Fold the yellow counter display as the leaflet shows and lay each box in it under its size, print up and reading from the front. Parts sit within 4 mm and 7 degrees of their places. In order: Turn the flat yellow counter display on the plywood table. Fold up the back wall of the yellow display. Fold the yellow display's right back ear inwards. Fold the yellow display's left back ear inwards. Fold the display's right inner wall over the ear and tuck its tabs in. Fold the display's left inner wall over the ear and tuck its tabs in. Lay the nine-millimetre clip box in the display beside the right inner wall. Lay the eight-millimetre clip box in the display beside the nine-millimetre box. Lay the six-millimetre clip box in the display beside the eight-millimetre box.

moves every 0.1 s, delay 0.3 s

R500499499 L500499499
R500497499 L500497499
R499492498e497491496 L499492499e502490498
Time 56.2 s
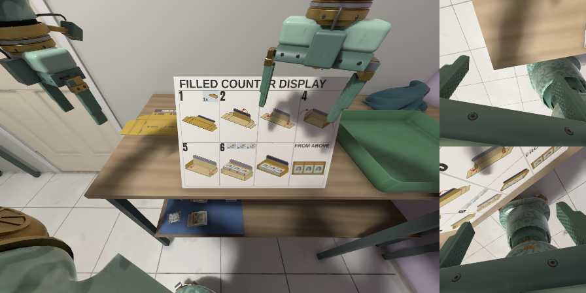C546 R533537310500600499591499458110e580494257 L420548322500600500590500457110e385484260 E525546

R499485498e495483494 L499485498501500500500e502481497
R499477498501500500500e493476492 L499478497e501475497
R499473498e491474491 L500473498e501473498
R500471499e490474492 L500472500e502473498
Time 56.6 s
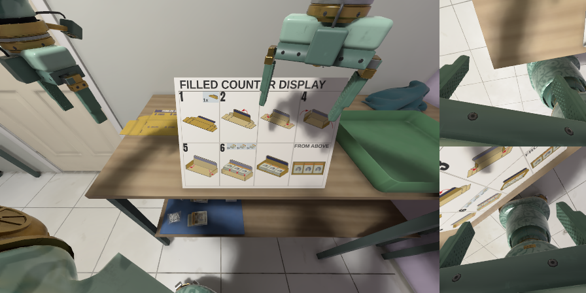C546 R533537311500600499591499458110e580493257 L420547323500600500591500458110e386483260 E525546

R500474500e491476493 L500475500e501475499
R500478500e493478494 L500478499e499477499
R500478499501500499500e493478494 L500478499e498477500
R500478499e493479495 L500478500e499477500
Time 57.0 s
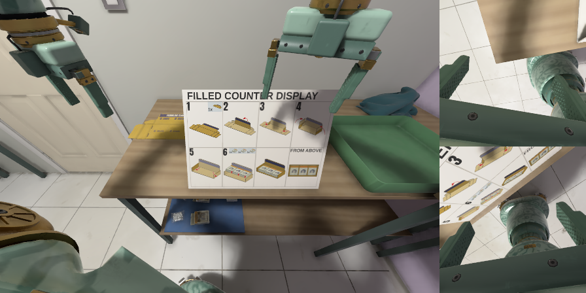C546 R535535315500600500591500458110e579493258 L422546327500600500591500458110e389483263 E525546

R500479500e493479495 L500478500e499478500
R501480500e493480495 L501479500e499479500
R501481500e494481496 L500481500e498480501
R500479500e493480496 L500479500e499478501
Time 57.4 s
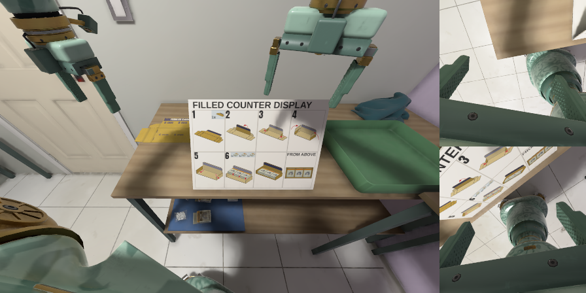C546 R537535319501600500591499458110e578493260 L424546331500600500591500458110e391482268 E525546

R500479500e492479496 L500479500e499478501
R500479500499500500500e492479497 L501479500e500478501
R500482500e493481498 L501481500e499479502
R501486501e496483498 L501486500e498481504
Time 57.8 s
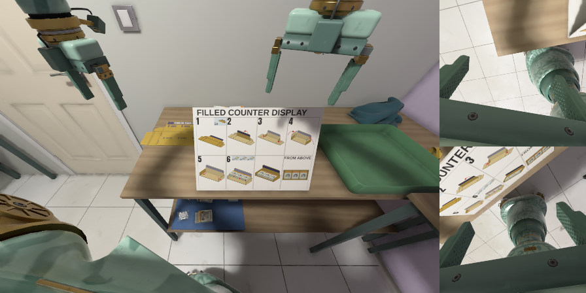C546 R539536323501600500591499458110e576494262 L426547335500600500591500458110e392482272 E525546

Re499490499 L500493501499500500500e498489504
hold
R500501500
hold
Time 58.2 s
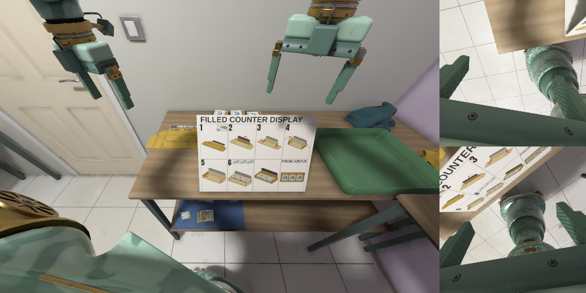C546 R541538327501600499591499458110e575495265 L428549339500600500591500458110e393483276 E525546

hold
hold
L500499499 B501501500
R500499500 B504502501
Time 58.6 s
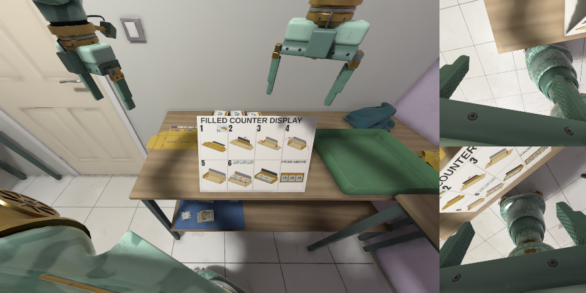C546 R541539327501600499591499458110e575495265 L428549339500600499591500458110e393482277 E525546

B509504502
B514506503
B518508504
B521510505
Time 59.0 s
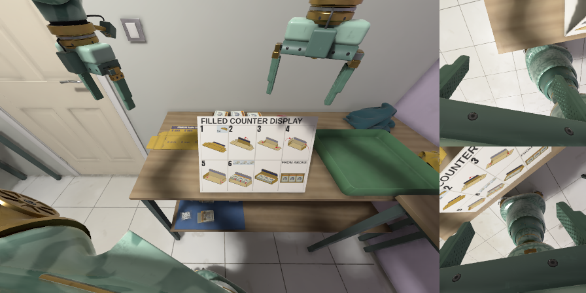C546 R541539327501600500591499458110e575495265 L428549339500600499591500458110e393482278 E525546

B524511505
B526512505
B527512506
B527513506
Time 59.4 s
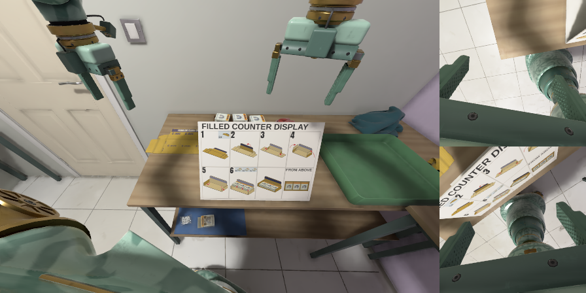C546 R541539327501600500591499458110e575495265 L428549339500600499591500458110e393482277 E525546

B527513506
B526512505
B524511505
B520509504
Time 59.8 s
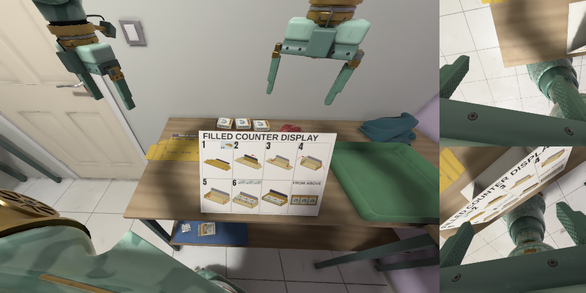C546 R541539327501600499591499458110e575495263 L428549339500600499591500458110e393482276 E525546

B517508504
B513506503
B509504502
hold
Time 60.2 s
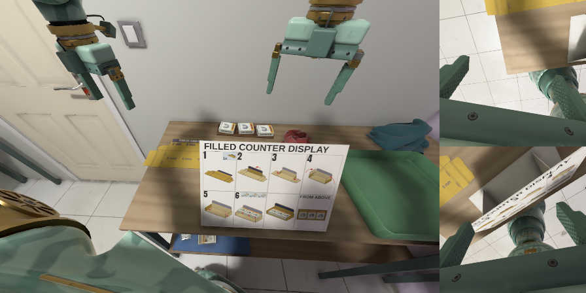C546 R541539327501600499591499458110e575494264 L428549339500600499591500458110e393482277 E525546

hold
hold
hold
hold
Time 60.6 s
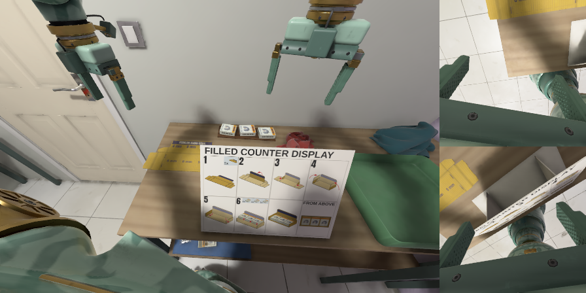C546 R541539327501600499591499458110e575494264 L428549339500600499591500458110e393482277 E525546

hold
hold
hold
B500500502
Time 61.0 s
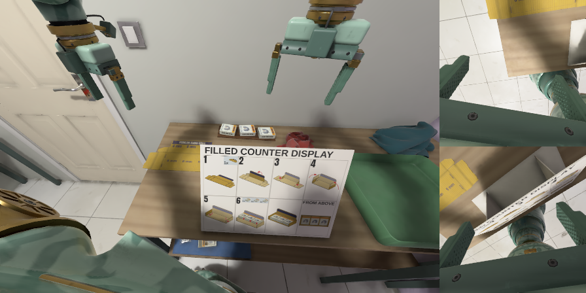C546 R541539327501600499591499458110e575494264 L428549339500600499591500458110e393482277 E525546

B500501508
B501503518
B501504529
B502505539
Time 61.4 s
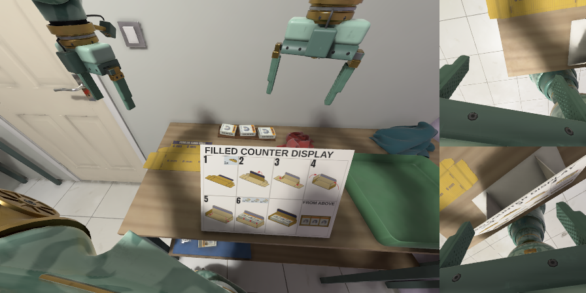C546 R541539327501600499591499458110e575494264 L428549339500600499591500458110e393482277 E525546

B502507548
B502508556
B502509564
B502509570
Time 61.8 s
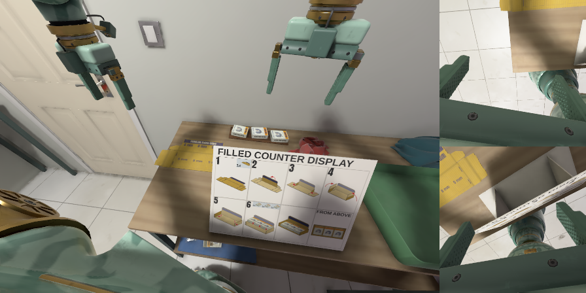C546 R541539327501600499591499458110e575495265 L428549339500600499591500458110e393482277 E525546

B502510576
B502511580
B503512583
B503512583
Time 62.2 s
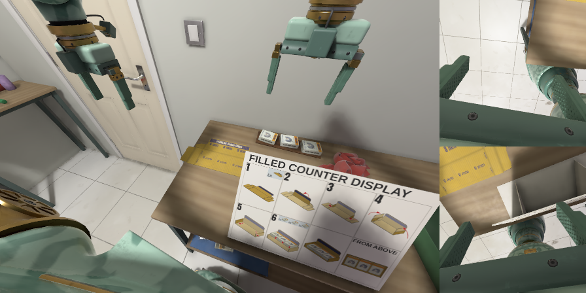C546 R541539327501600499591499458110e577494262 L428549339500600499591500458110e395482279 E525546

B503512584
B503511584
B502511579
B502511576
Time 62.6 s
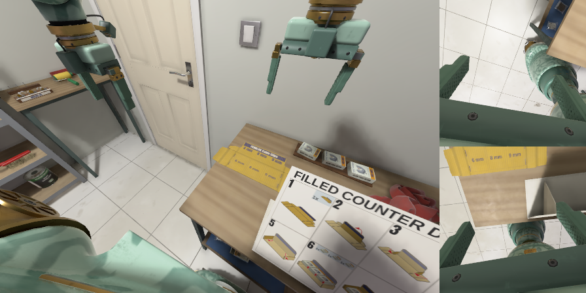C546 R541539327501600499591499458110e577494261 L428549339500600499591500458110e396482279 E525546

B502510570
B503508565
B502507556
B502507548
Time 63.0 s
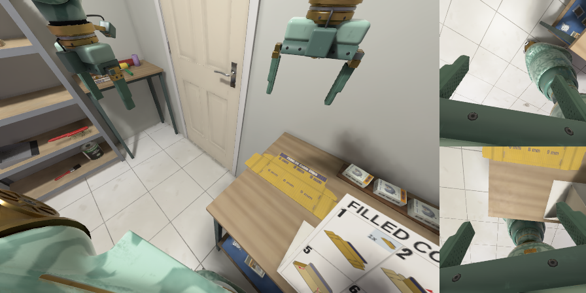C546 R541539327501600499591499458110e577494262 L428549339500600499591500458110e395482279 E525546

B501506539
B501504530
B501502519
hold
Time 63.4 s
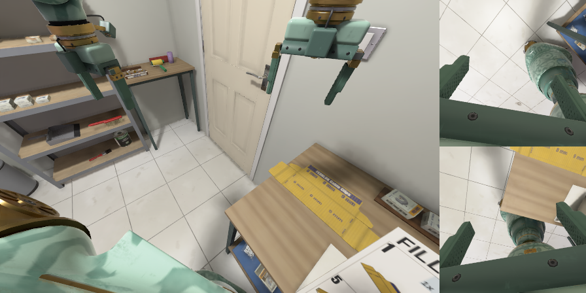C546 R541539327501600499591499458110e575494265 L428549339500600499591500458110e393482277 E525546

hold
hold
hold
hold
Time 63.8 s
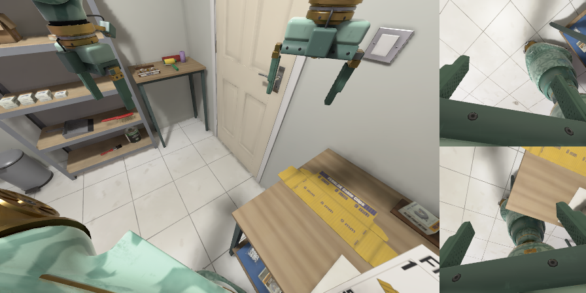C546 R541539327501600499591499458110e575494265 L428549339500600499591500458110e393482277 E525546

E494500
E473498
E442496
E407493
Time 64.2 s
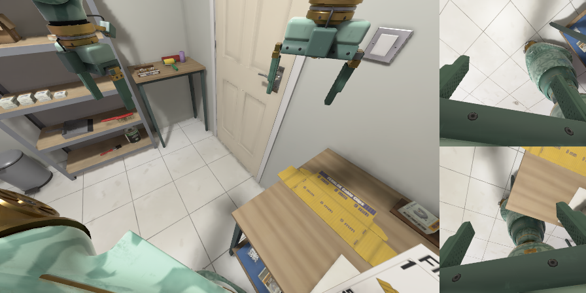C546 R540539327501600499591499458110e575494265 L428549339500600499591500458110e393482277 E525546

E378491
E360490
E357490
E368491
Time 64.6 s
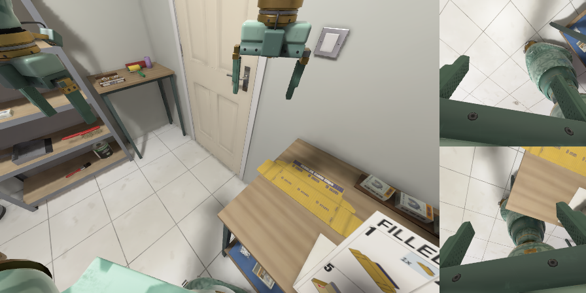C544 R509539335501600500599499488110e561495286 L398550312500600499599500488110e384483242 E507544

E393493
E430495
hold
hold
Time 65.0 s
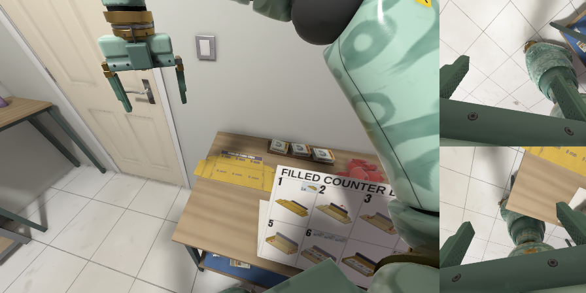C542 R451540324501600500590499543110e521496311 L370551245500600499590500543110e395483179 E474542

hold
hold
hold
hold
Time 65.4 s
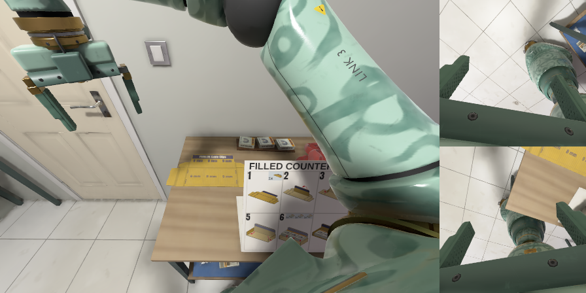C542 R440540318501600500584499554110e511496313 L369551229501600499584500554110e402484166 E467542

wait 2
R500500499499500501500
R498500497498500502500
R497499495496501504500e503499502
R495499493495501505500e505499502
R494498491493502507500e507499504
R492497489491503509500e509500506
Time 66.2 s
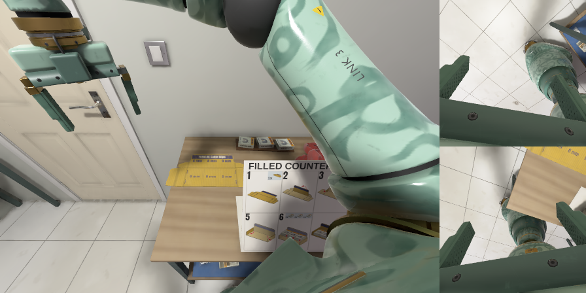C542 R439540317499600498584502554110e511496314 L369551229501600499584500554110e403484166 E467542

R491496487489504510500e510500507
R490494484487504511500e511501508
R488490482485506512500e513502509
R487486480482508514500e514500509
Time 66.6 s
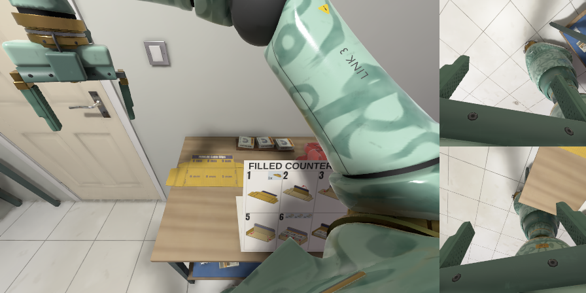C542 R436539313488599488585516550110e514496316 L369551229501600499584500554110e403483166 E467542

R485481479479510515500e516500509
R485475479476512515500e517502510
R485469481474514515500e518503511
R485463483471516514500e519504511
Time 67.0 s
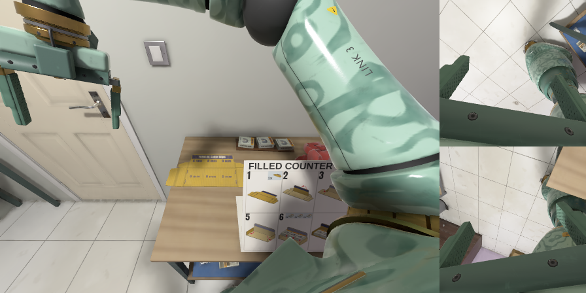C542 R431535305469590468584541535110e520496319 L369551229501600499584500554110e403484166 E467542

R486457488468518514500e520503510
R488452494464521513500e522504511
R490447503460523511500e524505511
R493446513458524509500e524506510
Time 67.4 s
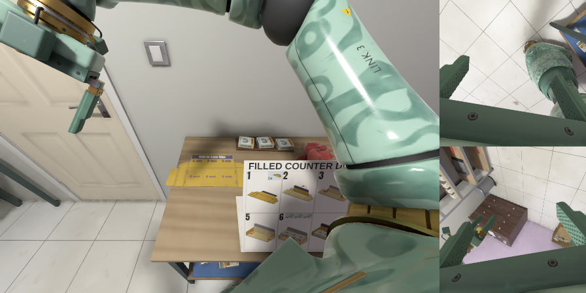C542 R424522298444565448577564497110e527497323 L369551229501600499584500554110e403484166 E467542

R496449524456525507500e525506509
R500453534453525506500e526507509
R505459545450526504500
R510471553450527501500
